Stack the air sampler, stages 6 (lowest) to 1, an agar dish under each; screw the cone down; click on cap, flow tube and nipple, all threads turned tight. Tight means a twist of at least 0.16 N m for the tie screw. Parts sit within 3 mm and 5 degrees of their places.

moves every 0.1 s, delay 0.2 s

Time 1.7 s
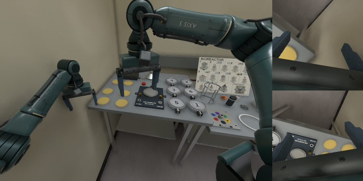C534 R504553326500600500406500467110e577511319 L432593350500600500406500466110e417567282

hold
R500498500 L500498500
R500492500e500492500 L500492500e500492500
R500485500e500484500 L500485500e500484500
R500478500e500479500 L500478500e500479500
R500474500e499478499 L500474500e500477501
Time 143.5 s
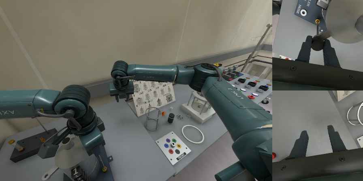C534 R483591361494594534598500518042e560541330 L466591296500600502439499579024e395527271

hold
L501499501500498500510
L501499501500492500508
L501499501500473500500
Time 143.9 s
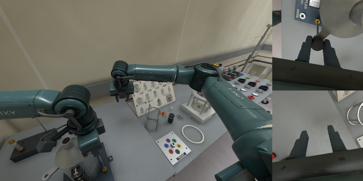C534 R483591361494594534598500518042e560541330 L466591296500600502449498586024e396528272

L501499501500452500500e501492499
L500499501500442500500
L500500500499440500500
L500500499500441500500e503490499
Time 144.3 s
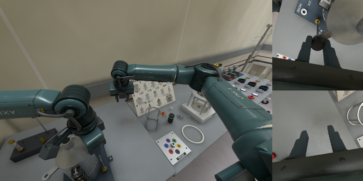C534 R483591361494594534598500518042e560541330 L466591297500600502421499561028e396527271

L500500500500441500500
L500500500500441500500
L500501500500441500500
L500500499500441500500e504490499
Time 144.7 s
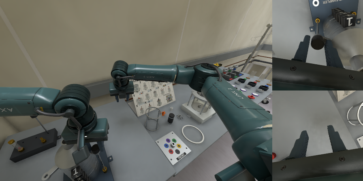C534 R483591361494594534598500518042e560541330 L466591297500600502403500477032e396523271

L500500499500441500500
L501500500500441500500
L500500500500441500500e503489498
L500500500500441500500
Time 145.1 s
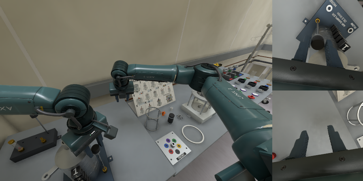C534 R483591361494594534598500518042e560541330 L466591296499600502455501410032e397519270

L500499500500441500500
L500500500500440500500
L500500500500441500500e505488498
L500500500500441500500
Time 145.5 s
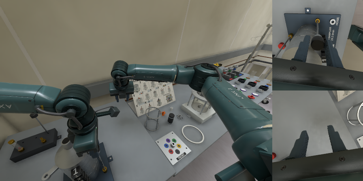C534 R483591361494594534598500518042e560541330 L466591296499600501540502408032e399515270

L500500500500441500500
L500500500500441500500
L500500500500441501500e508485497
L500500500500441501500
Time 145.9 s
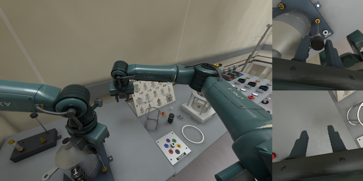C534 R483591361494594534598500518042e560541330 L466591297500600501596501473032e401511269

L500500500500441500500
L500500500500440500500
L500500500500441500500e511483496
L500500500500441500500
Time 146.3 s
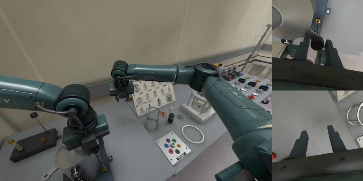C534 R483591360494594534598500518042e560541330 L466591297500600501583500556032e404505268

L500500500500445500487
L500500500500467500500
L500500500500494500500
L500500500500524500500
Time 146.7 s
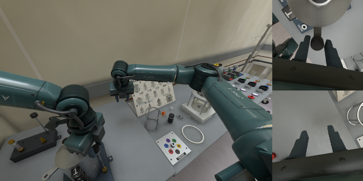C534 R483591361494594534598500518042e560541330 L466591297500600502511498599027e409498266

L500500500500547500500
L500500500500558500492
L500500500500559500500
L500500500500559500500e491513503
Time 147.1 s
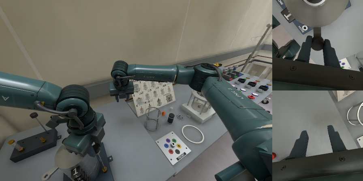C534 R483591360494594534598500518042e560541330 L466591296500600502537499593025e407501267

L500500500500559500500
L500500500500559500500
L500500500500559500500
L500500500500560500500e494511502
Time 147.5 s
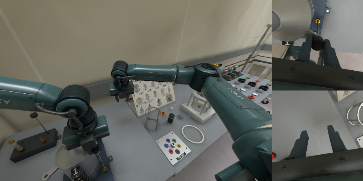C534 R483591360494594534598500518042e560541330 L466591296499600502595500531024e403507268

L500499500500559500500
L500499500500559500500
L500499500499559500500e494509501
L500499500499559500500
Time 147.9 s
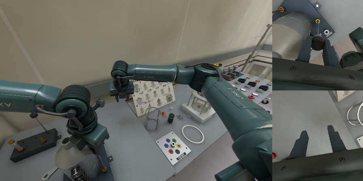C534 R483591361494594534598500518042e560541330 L466591296499600502585502447024e400513269

L500499500500559500500
L500499500500559500500e496509501
L500499500499559500500
L500499501499559500500
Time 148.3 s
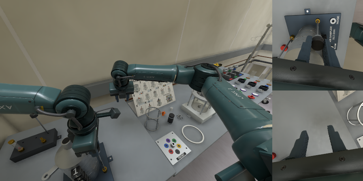C534 R483591361494594534598500518042e560541330 L466591296499600502513502401024e398517270

L500499501499559500500e497507501
L500499501500559500500
L500499501500560500500
L500499501499559500500e500507502
